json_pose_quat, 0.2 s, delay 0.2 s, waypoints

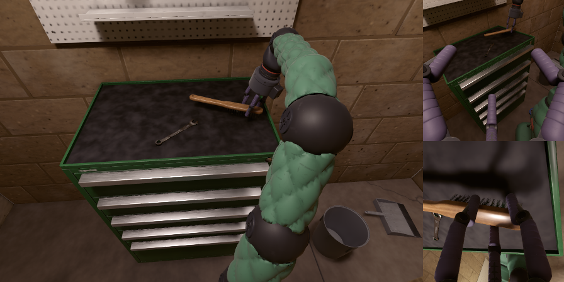R 327 -618 1009, 26 10 -96, -58 -78 -24, 42. L 321 80 1219, 18 -98 -7, -92 -19 34, 102. Camera 25 -63 1487, 45 -53 -72, -76 -65 0
{"right": {"position": [0.327, -0.618, 1.009], "rotation": [0.091, -0.938, 0.317, -0.106], "gripper": 0.042}, "left": {"position": [0.321, 0.080, 1.219], "rotation": [0.521, 0.634, -0.366, 0.440], "gripper": 0.102}}

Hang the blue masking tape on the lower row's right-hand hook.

{"right": {"position": [0.331, -0.617, 0.985], "rotation": [0.094, -0.938, 0.316, -0.108], "gripper": 0.033}, "left": {"position": [0.320, 0.080, 1.220], "rotation": [0.521, 0.633, -0.366, 0.440]}}
